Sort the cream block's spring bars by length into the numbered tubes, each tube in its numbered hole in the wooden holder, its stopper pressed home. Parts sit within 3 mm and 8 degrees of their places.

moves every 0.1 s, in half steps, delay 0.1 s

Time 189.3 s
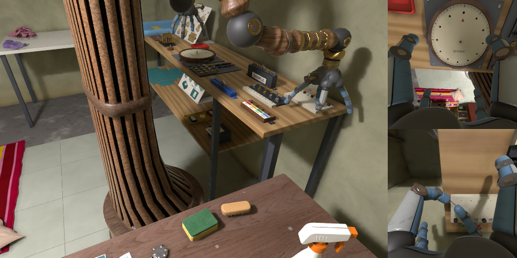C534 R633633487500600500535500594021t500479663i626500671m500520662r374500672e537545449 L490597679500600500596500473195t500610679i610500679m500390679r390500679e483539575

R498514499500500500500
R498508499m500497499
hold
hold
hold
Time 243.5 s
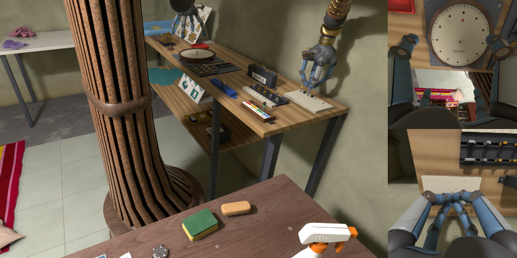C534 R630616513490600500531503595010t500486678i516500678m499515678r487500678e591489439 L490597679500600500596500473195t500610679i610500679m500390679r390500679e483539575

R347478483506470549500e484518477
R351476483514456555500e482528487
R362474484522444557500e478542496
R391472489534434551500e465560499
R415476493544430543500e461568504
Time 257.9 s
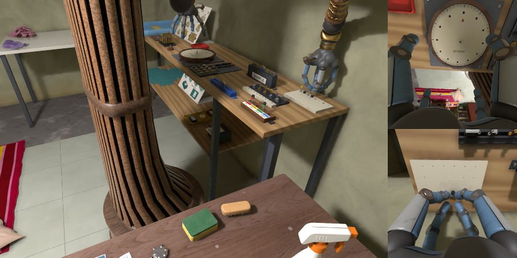C534 R642623520500600500534500594021t500479679i521500679m500520679r479500679e592492450 L490597679500600500596500473195t500610679i610500679m500390679r390500679e483539575

R496504500
R496516500
R496526503
R496532503
R496528503
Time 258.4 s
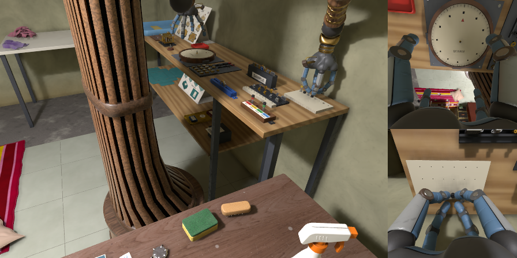C534 R642628520500600500534500594021t500479679i521500679m500520679r479500679e591495452 L490597679500600500596500473195t500610679i610500679m500390679r390500679e483539575

R496520503
R497508501
hold
hold
Rt500501500i499500500m500499500r501500500
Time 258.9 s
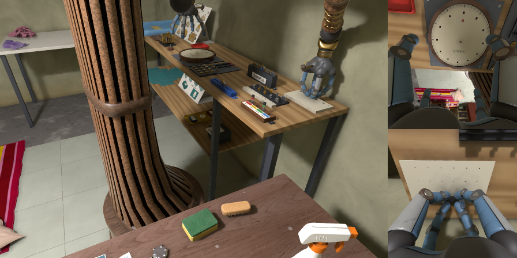C534 R642632521500600500534500594021t500479679i520500679m500520679r479500679e590498455 L490597679500600500596500473195t500610679i610500679m500390679r390500679e483539575

Rt500505500i495500500m500495500r504500500
hold
Rt500505500i495500500m500495500r505500500
Rt500505500i494500500m500495500r505500500
Rt500501500m500497500r505500500
Rt500502499i498500499m500498499r501500499
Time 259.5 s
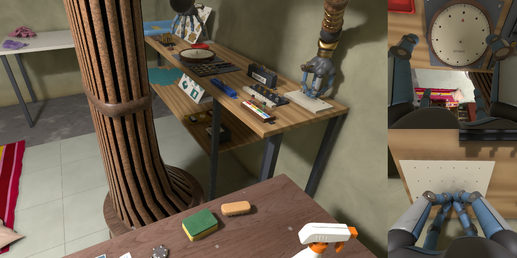C534 R642632521500600500534500594011t500485679i515500679m500516679r484500679e590498455 L490597679500600500596500473195t500610679i610500679m500390679r390500679e483539575

Rm500497498r502500498
hold
hold
R497494501i498500499m500498499e504494511
R497486501
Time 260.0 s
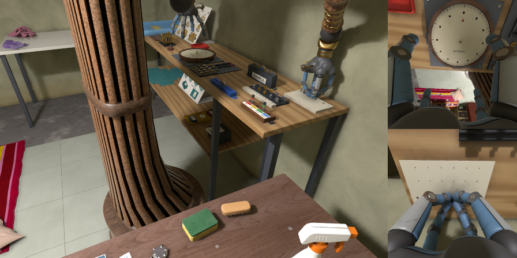C534 R642632521500600500534500594010t500485679i515500679m500515679r484500679e590498455 L490597679500600500596500473195t500610679i610500679m500390679r390500679e483539575

R497472501
R496460500
R492454507
R489456515
R486476525
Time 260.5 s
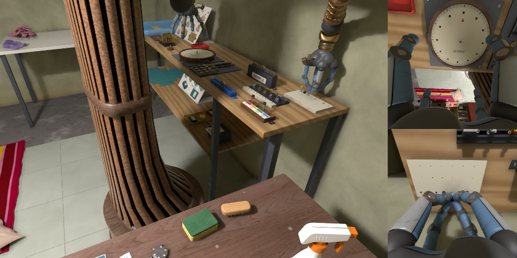C534 R641623522501600500534500594010t500485679i515500679m500515679r485500679e592493452 L490597679500600500596500473195t500610679i610500679m500390679r390500679e483539575

R485496528e503502528
R489508519e500506529
R495510506r501500500
R497506501
R496500498
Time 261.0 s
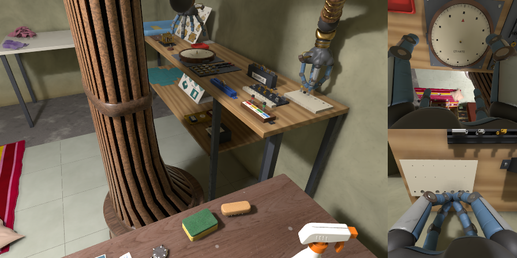C534 R639624526500600500534500594010t500485679i515500679m500515679r485500679e593492454 L490597679500600500596500473195t500610679i610500679m500390679r390500679e483539575

hold
hold
hold
hold
hold
